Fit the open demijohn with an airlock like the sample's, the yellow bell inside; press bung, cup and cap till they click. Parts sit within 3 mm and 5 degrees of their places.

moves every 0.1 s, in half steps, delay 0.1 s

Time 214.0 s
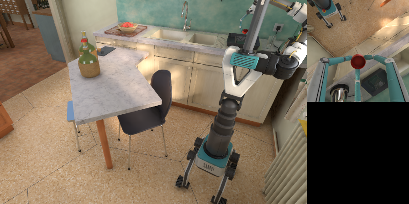C537 R681608619501597525494475597041t500473699i525514699m477512698e739571539

B455496499
B448495498
B441494498
B437494498
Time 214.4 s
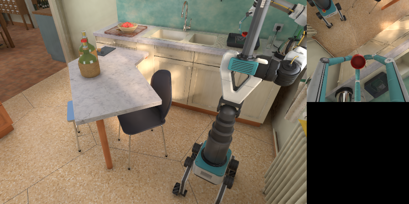C537 R673608600501597525494475597041t500473699i525514699m477512698e731571522

B434494497
B432493497
B431493498
B432493498
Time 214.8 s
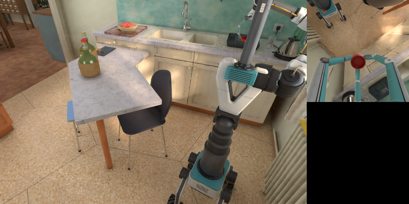C537 R661608573501597525495475597041t500473699i525514699m477512698e719571495

B435494497
B440494497
B445495498
B451495499
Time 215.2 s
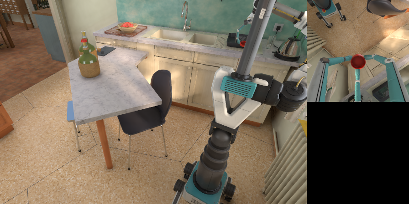C537 R649608548502597526495474597041t500473699i525514699m477512698e707571469

B459496499
B468497499
B477498499
B487499499
